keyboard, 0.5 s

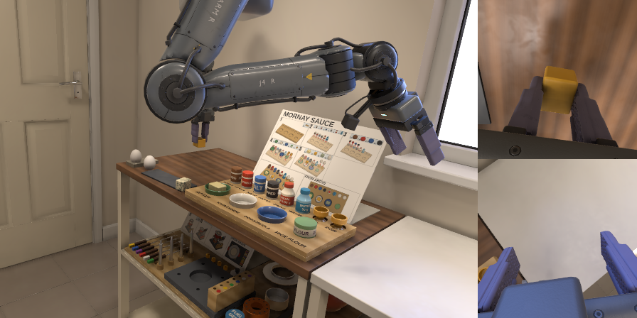R 370 158 717, 61 79 9, 25 -9 -96, 94. L -124 332 1396, 0 100 0, 77 0 64, 33. Base. Camera 453, 2 27 96, 100 -9 0

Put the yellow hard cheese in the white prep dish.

L> d50 r1 s111 q1 x5
